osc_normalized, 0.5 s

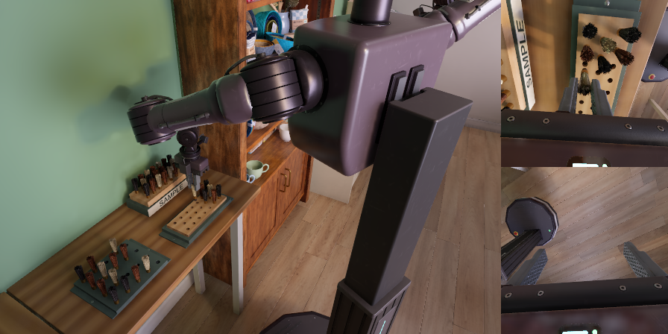R 192 -591 490, 0 0 -100, 0 -100 0, 110. L 515 175 112, 0 0 -100, -92 -39 0, 18. Base. Camera -357 598 839, 65 -51 -56, -61 -79 1

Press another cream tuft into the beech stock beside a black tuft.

[-0.002, 0.003, 0.002, 0.000, 0.000, 0.000, -1.00, 0.021, -0.038, -0.027, 0.000, 0.000, 0.000, 1.00, 0.000, 0.000, 0.000]
